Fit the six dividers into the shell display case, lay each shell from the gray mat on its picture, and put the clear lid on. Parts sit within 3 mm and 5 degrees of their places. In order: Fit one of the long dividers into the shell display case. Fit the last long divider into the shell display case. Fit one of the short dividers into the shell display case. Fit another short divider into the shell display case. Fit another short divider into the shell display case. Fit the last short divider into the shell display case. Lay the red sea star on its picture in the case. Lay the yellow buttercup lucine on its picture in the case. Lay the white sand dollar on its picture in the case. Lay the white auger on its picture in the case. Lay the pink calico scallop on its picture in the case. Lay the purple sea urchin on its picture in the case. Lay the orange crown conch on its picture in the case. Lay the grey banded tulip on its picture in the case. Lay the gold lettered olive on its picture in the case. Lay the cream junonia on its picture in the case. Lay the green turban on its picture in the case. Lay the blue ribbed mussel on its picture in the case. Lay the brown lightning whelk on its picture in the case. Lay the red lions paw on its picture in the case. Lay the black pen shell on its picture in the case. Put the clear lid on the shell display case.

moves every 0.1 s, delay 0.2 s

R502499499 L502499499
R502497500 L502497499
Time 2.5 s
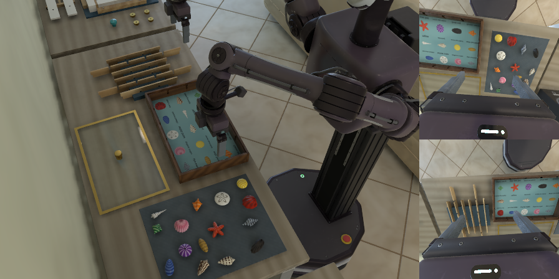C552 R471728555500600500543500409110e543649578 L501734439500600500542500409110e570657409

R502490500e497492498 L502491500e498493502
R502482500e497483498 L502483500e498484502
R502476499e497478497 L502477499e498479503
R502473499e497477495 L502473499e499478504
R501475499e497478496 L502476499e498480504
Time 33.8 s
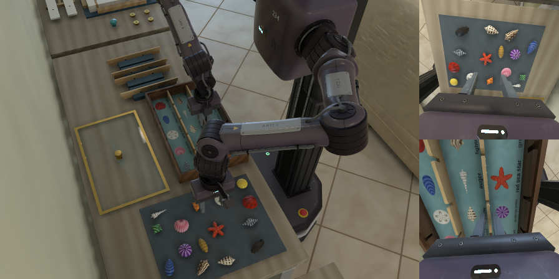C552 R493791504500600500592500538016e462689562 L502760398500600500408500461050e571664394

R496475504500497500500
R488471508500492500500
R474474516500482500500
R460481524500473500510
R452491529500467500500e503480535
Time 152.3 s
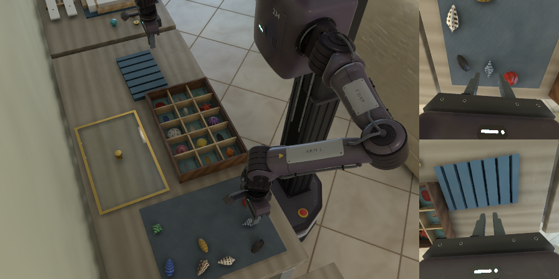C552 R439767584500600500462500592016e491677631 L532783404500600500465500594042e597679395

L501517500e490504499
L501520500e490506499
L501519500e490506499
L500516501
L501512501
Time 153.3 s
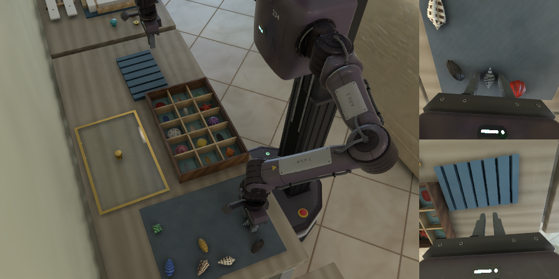C552 R439767584500600500462500592016e491678632 L532796404500600500466500594042e591682393

hold
hold
L501500500
hold
hold
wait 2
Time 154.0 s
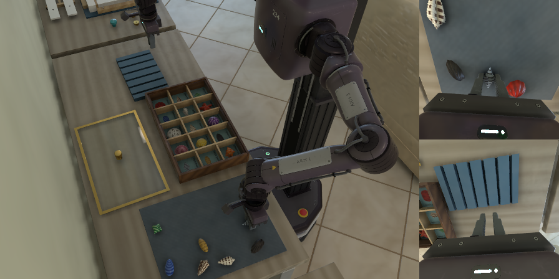C552 R439767584500600500462500592016e491678632 L532796404500600500466500594025e591682393

L501491500
L501481500
L499469502500498500500
L495462507500495500500
L484464519500484500500
L471470531500473499500
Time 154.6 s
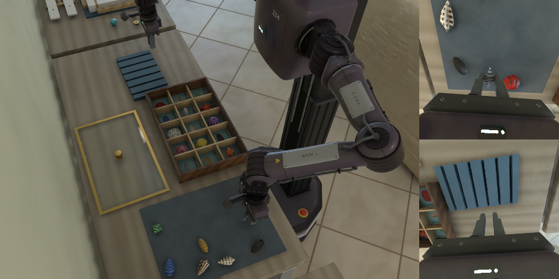C552 R439767584500600500462500592016e491678632 L531785405500600500463500593025e595681394

L461481541500465499500
L457491547500460500500
L456497549500458500500
L456498549500457500500
L457499549500457500500e435502518
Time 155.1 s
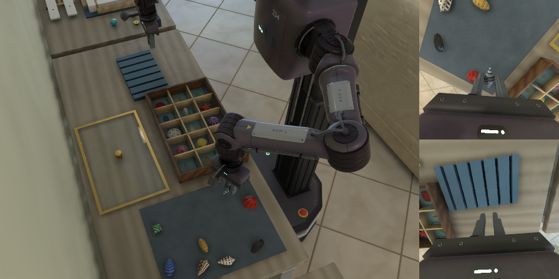C552 R438767584500600500462500592016e491678631 L512774425500600500417500556025e576678393

L458500547500458501500
L460504544500461501500e445504528
L465510539500465501500e452503530
L474516529500474501500e466509525
L485521518501483500500e479515518
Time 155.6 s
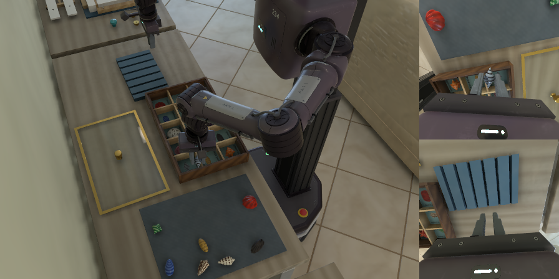C552 R439767584500600500462500592016e491677632 L488776450500600500402500482025e541680403

L494518507501492501500e490513510
L499511501500498501500e495506505
L501505499
hold
hold
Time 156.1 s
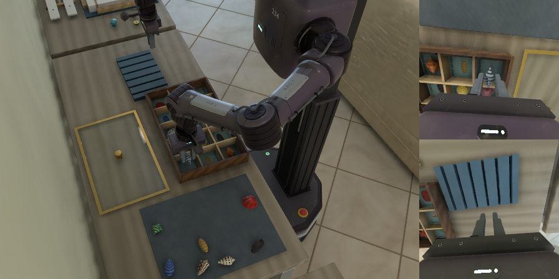C552 R439767584500600500461500592016e491677632 L481785457500600500408500461025e530685411

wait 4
L502499499
hold
hold
hold
L501504499
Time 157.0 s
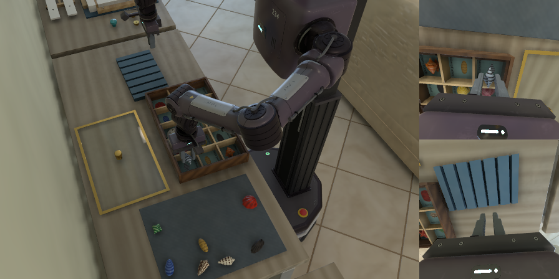C552 R439767584500600500462500592016e491677632 L481784457500600500408500461025e531685411

L501509499
L501513499
L501515500
L501515500
L502514500
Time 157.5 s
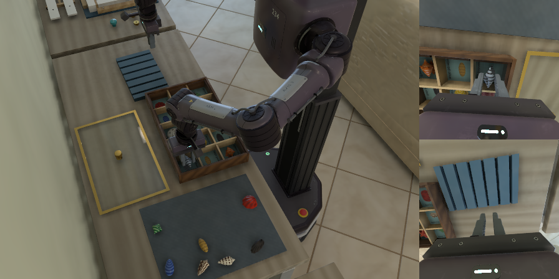C552 R439767584500600500462500592016e491677632 L481789457500600500408500461025e530687412

L502509500
L502504499500499500510
L501501499500499500508
L501500500
hold
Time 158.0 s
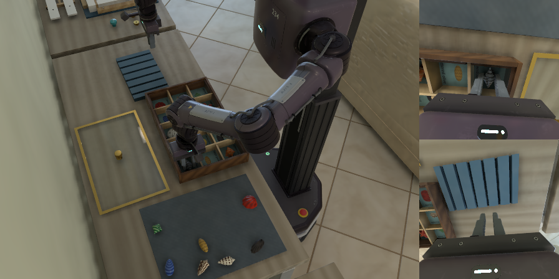C552 R439767584500600500462500592016e491677632 L481795457500600500408500460025e530690413

hold
hold
L501492499
L501483499
L502473498
L503467494
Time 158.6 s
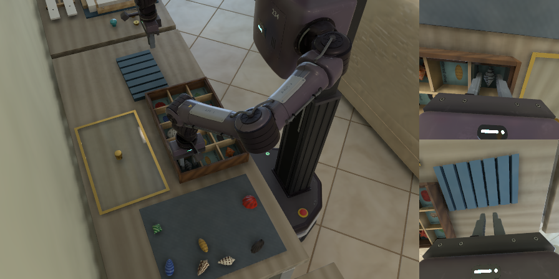C552 R439767584500600500462500592016e491677632 L481792457500600500408500460033e530690413

L504467481
L507472467500499500504e521481482
L510481453e526484480
L512490444500498500500e532489480
L512495440
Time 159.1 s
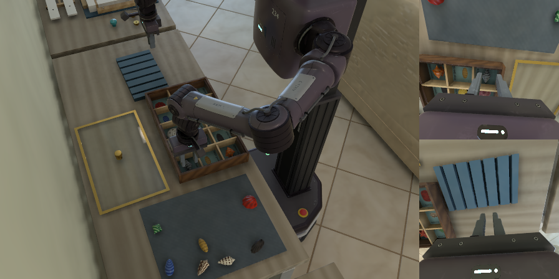C552 R439767584500600500462500592016e491677632 L483776446500600500408499460033e537681406

L512498439500498500500
L512500439500498500500
L512500440500498500500
L512500441500498500500
L512500444500498500500
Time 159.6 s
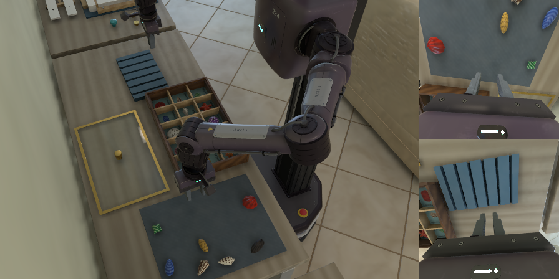C552 R439767584500600500462500592016e491677632 L490775413500600500410500456037e555678396

L510503452499498500500e506497498
L508507462
L505511476
L504516488500499500500
L501514495
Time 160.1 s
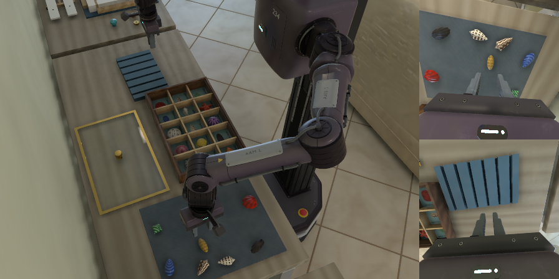C552 R439767584500600500462500592016e491677632 L495777386500600500411500454037e563677394

L501508499
L501503501
hold
hold
hold
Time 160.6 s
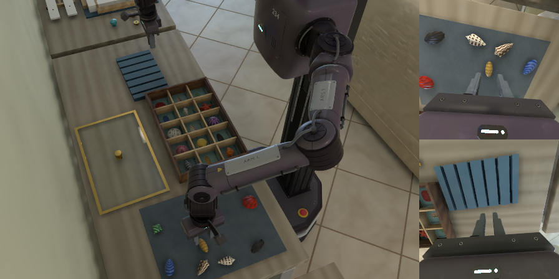C552 R439767584500600500462500592016e491677632 L496783384500600500412500453037e562680395

hold
hold
L500499501
L500499502
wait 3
L502505500
L502512500500499500500
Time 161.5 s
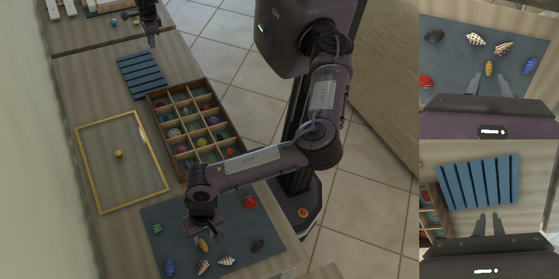C552 R439767584500600500462500592016e491677632 L495782385500600500412500453037e562680395

L501517500500498500500
L500520500
L501520501
L501517501
L501511500
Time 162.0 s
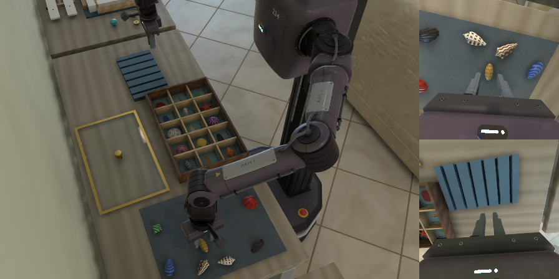C552 R439767584500600500462500592016e491677632 L495790385500600500413500452037e559683395

L501506500
hold
hold
L501499500500500500481
hold
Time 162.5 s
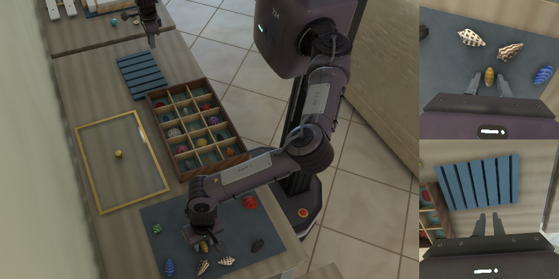C552 R439767584500600500462500592016e491677632 L496796385500600500413500452037e558686396

hold
hold
hold
hold
hold
hold
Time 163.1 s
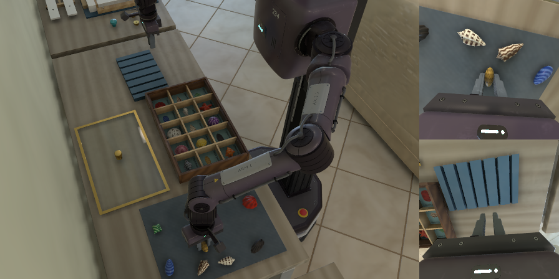C552 R439767584500600500462500592016e491677632 L496796385500600500413500452020e558686396

L501491500
L501482501
L501472502
L502465506
L503464520e508483497
L503469537500501500500
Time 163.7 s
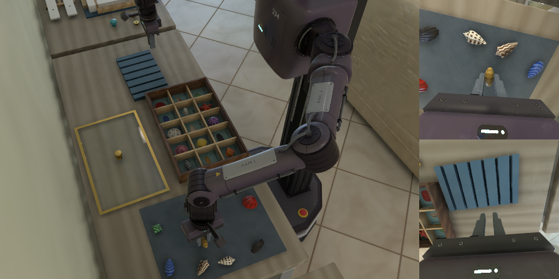C552 R439767584500600500462500592016e491677632 L495786385500600500413500452020e560683395

L504479550500502500500
L505488558500502500500
L504494562500503500500
L504499563500503499500
L505500562500502499500e474501507
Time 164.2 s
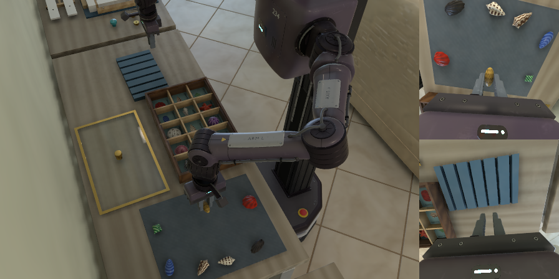C552 R439767584500600500462500592016e491677632 L497774410499600500411499454020e564677394

L505500562501503500500e471500509
L505499562501503500500
L505501561500502500500
L504506554500502500500
L504512547501502500500
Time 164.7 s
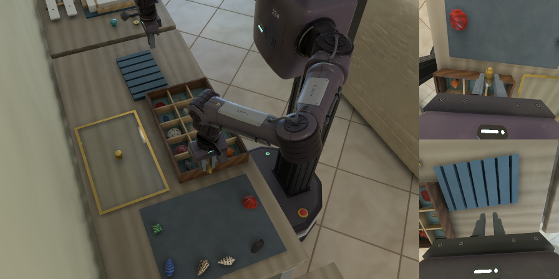C552 R439767584500600500462500592016e491677632 L498774445500600500409500459020e551679398

L503517534
L503520520e483512514
L503517508500501500500e491507507
L501510502
L501505500
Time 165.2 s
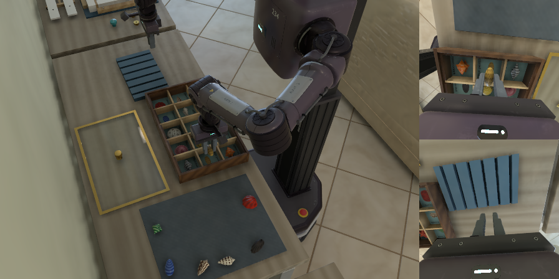C552 R439768584500600500462500592016e491677632 L499783465500600500408500461020e536685407

hold
hold
hold
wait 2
L502499498
hold
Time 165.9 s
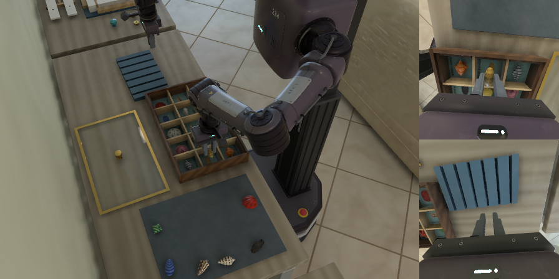C552 R439767584500600500462500592016e491677632 L499785465500600500408500462020e535686408

hold
hold
L501504500
L501509500
L501513500
